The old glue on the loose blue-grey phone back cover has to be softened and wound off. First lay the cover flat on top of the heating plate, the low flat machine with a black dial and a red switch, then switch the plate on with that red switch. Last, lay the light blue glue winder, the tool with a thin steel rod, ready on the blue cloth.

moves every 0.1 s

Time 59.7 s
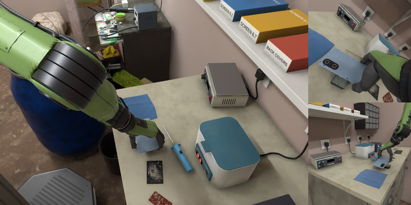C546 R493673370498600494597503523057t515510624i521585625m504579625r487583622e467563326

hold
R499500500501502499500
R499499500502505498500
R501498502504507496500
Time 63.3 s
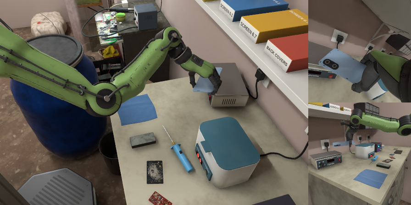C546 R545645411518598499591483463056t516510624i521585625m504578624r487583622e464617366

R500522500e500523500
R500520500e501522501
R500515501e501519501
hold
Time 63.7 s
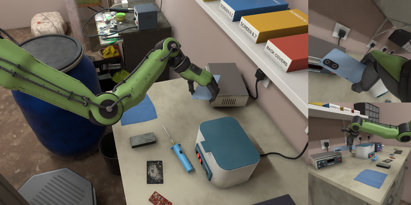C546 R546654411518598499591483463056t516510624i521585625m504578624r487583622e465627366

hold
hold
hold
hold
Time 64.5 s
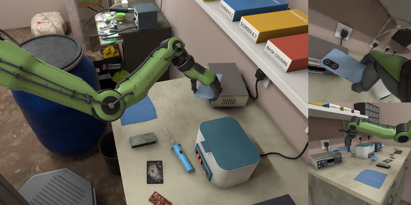C546 R549654414514599501592487464056t516510624i520585625m504578624r487583622e466626372

R522500520503495506500
R524500523503492505500
R526499523503489502500
R527498522502487500500
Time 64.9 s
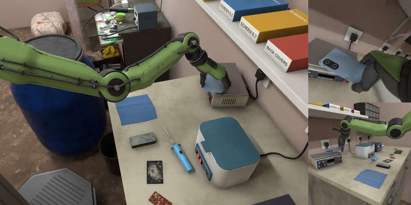C546 R559654423507600506596495473056t516510624i520585625m504578624r487583622e469618386

R525496519501485497500
R523496517500484495500t500518498r500498500
R519497514499485493500
R515498510498487492500
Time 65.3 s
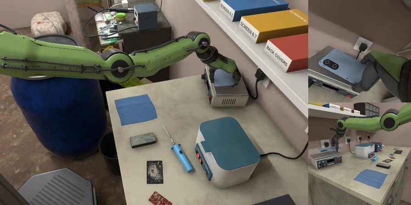C546 R568653431510599508599490494056t515510624i520585625m504578624r487582622e472608395

R511500507497489493500
R508500505496490494500
R505501503495491496500
R503504501495493498500
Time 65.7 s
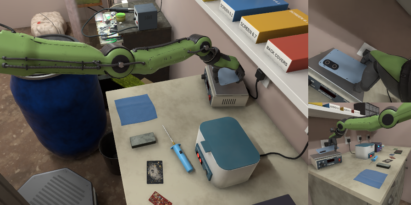C546 R572653433517598505598483509056t515510624i520585625m504578624r487582622e472605397

R501508500498496499500
R500511500500498499500
R500510500
R499508500
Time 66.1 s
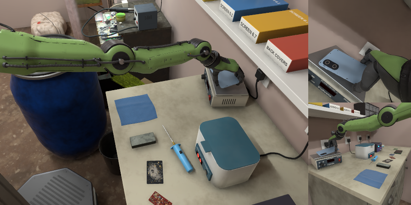C546 R573657433518598503597482515056t515510624i520585625m504578624r487582622e472603398

hold
hold
hold
hold
R503502500500498498500
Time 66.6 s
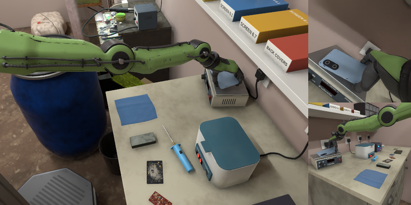C546 R572658433518598504597481515056t515510624i520585625m504578624r487582622e472603398

R505501500499496495500
R506501499498496494500
R506501499499497495500
hold
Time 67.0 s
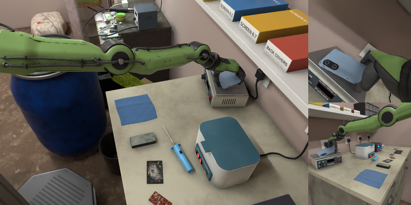C546 R574657433524597503595476520056t515510624i520585625m504578624r487582622e473603398

R502502499
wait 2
Rt501514499i500490500m500499500
Rt500505500i500497500m500499500r500499500
Rt500499500i500501500m500501500r500501500
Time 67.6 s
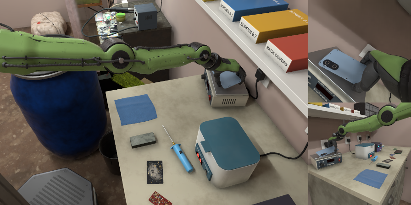C546 R575657433525597504595475520057t515510624i521586625m504578624r487582622e473602398

Rt500498500i500502500m500503500r500503500
Rt500497500i500502500m500504500r500504500
Rt500495500i500503500m500504500r500504500
Rt500486500i500511500m500514501r500512500
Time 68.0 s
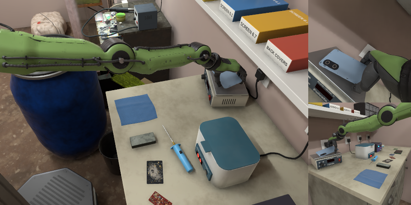C546 R575657433525597504595475520062t515509624i521590625m504582624r487586622e473602398

Rt500480499i500513500m500517501r500513500
R499503499499500500500t500479498i500509500r500511500
Rt500483497i500501500m500506500
R500505499m500502500
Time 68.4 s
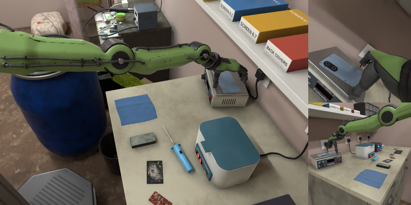C546 R575657433525597503595475520096t515489623i521602625m504599625r487600622e473603398

Ri500498500
Rt500497499
Rt500498499
Rt500499500
Rt501500500
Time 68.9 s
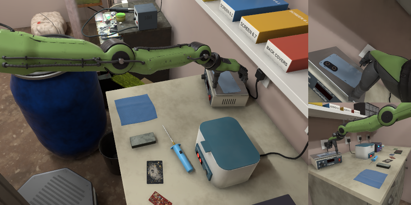C546 R575657433525597503595475521096t515489623i521600625m504599625r487600622e473603398

R500498499t500501500
R501493499499501499500t500502500
R501490500498499497500t500502501
R499488501496497495500t500503501
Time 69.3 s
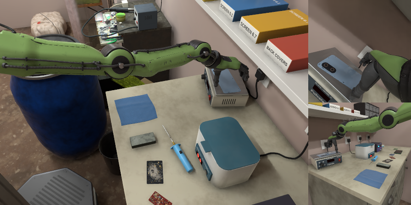C546 R575654433526596502594474521094t515490623i521600625m504599625r487600622e472606396

R496488501493494493500t500503501
R494489501492492491500
R490491501492490489500t500501500
R486493501491489488500t500501500
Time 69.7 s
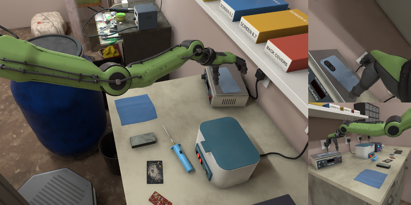C546 R572649433541591494586464536091t515493624i521600625m504599625r487600622e469616389

R484497500491488488500
R482499500492487488500
R480503500492487488500
R480506499493486489500
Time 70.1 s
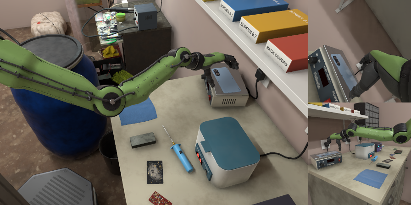C546 R565649433557582493570456556091t515494624i521600625m504599625r487600622e465626375

R480510498493486490500
R480513497493486490500
R481515497493486491500
R482516495494486492500
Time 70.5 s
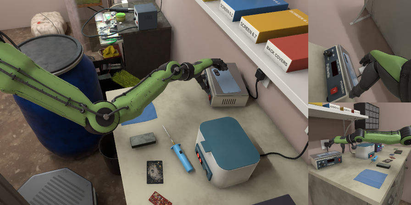C546 R558654431569572498551454573091t515494624i521600625m504600625r487600622e462630362

R483516495495487493500
R485515495495488494500
R487514496495490495500
R487513496496491496500
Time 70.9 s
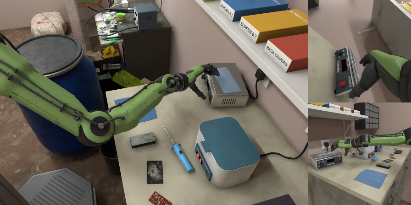C546 R552659430575566505534456583091t515494624i521600625m504600625r487600622e459631353

R489511496496491496500
R490510495497492496500
R492509495498494497500
R493507496498495498500
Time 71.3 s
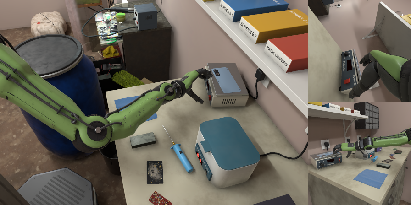C546 R549663428577563510523458588091t515494624i521600625m504600625r487600622e458631348

hold
hold
hold
Rt505503501i501503499m500501500
Rt531520501i501511497m500509500r500503499
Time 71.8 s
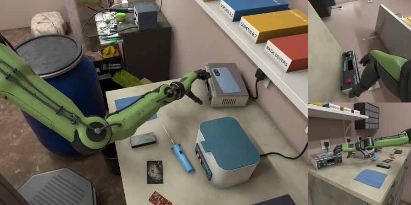C546 R548664428577562511521459589090t519496625i521601625m504600625r487600622e457631347

Rt554549489i503529486m500525496r499514496
Rt551574469i505535477m500540487r498525491
Rt517583454i505530476m501537482r496533484
Rt487564461m501525483r497524485
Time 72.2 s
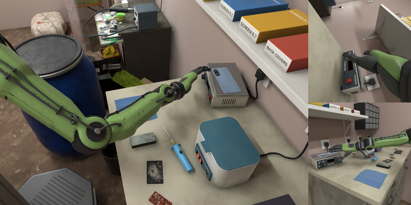C546 R548664428577562511521459589046t576581588i526640600m504644611r484632609e457631347

Rm500513489
Rt489509496i499498503m500504496
Rt496494506i493477520m499479515r500492506
Rt494480512i489445531m499430520r502452518
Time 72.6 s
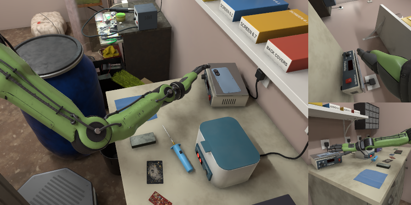C546 R548664428577562511521459589021t558597581i522629611m504637615r483632608e457631347

Rt484467510i492420523m501402487r505413496
Rt472458501i498430507m503421457r506417458
Rt471462494i501459497m503464457r505454451
Rt480476493r502489470
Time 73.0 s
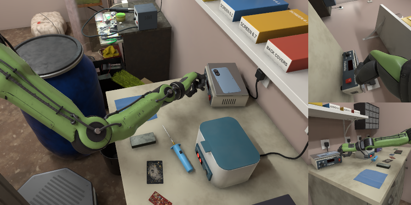C546 R548664428577562511521459589000t529551585i517551626m506544581r490540574e457631347

Rt491490497i500498499m500498493
Rt496498497i500498500m500500495r500500494
R500505500t498498498i500498500
R500513500500499500500
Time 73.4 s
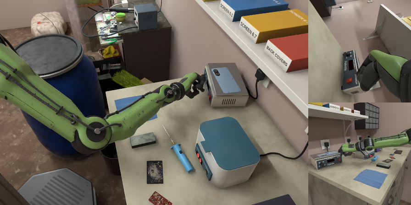C546 R548664428577562511521459589000t522545581i517549625m506543575r490540567e457631347

R502520500500499499500
R504522500
R507517500500500498500
R510509500500501498500
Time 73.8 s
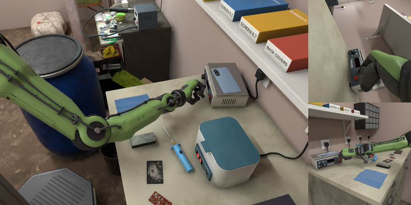C546 R551673427578561512519458589000t521544580i517548624m506544575r490540566e455635352

R512502500501501498500
R511500500501501498500
R509500500500501498500
R507499501500501499500i500498500
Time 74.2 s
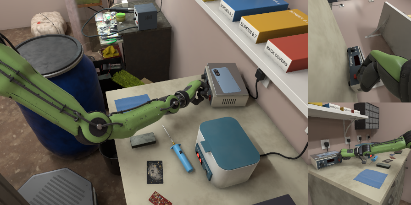C546 R554673428580559511519457588000t521544580i518546624m506544575r490540566e456635357

R507499500i500499500
R505501499500501500500i500502501
hold
R504502498i499505502
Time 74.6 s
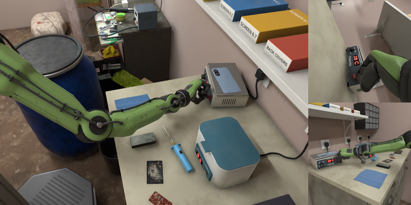C546 R555672428580558511520456588000t521544580i518542623m506544575r490540566e456635358

R501502498i499506502
R497502498499499501500i498507502
R492502499499498502500
R486500500499498502500i499506502
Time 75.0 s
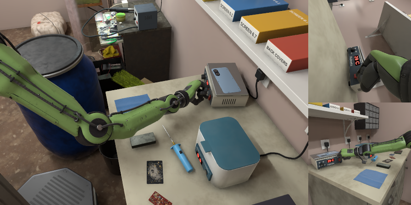C546 R553673428579560511520458588000t521544580i518546624m506544575r490540566e456635356

R484497500499498502500i499503501
R485495500499498502500
R489496500499498501500
R494499500
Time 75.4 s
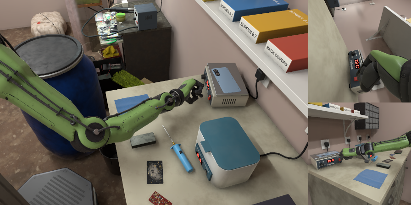C546 R548672428578561512518459590000t521544580i517548624m506544575r490540566e455634351

Ri500501500
hold
hold
R500500500t500501502i499505501
